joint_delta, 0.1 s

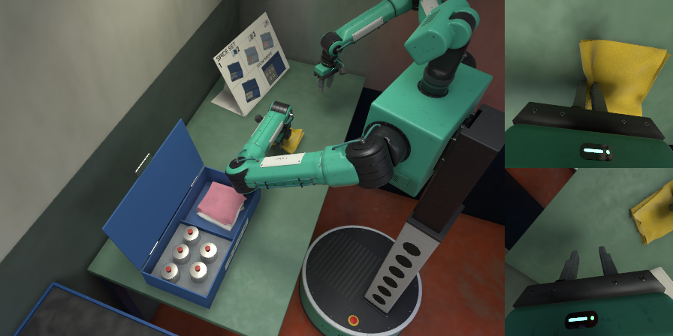R joints 102 49 -120 115 -91 68 -105, 510 -242 1020, 0 1 -100, 18 98 0, 38. L joints 59 23 -87 94 -119 78 85, 527 27 864, 2 -8 -100, 22 -97 8, 10. Torso joints 762. Base. Camera -140 946 2135, 42 -46 -78, -75 -66 -1

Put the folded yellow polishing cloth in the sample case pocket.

R500500500499501500499500 L497496499494498495499495 B500500500
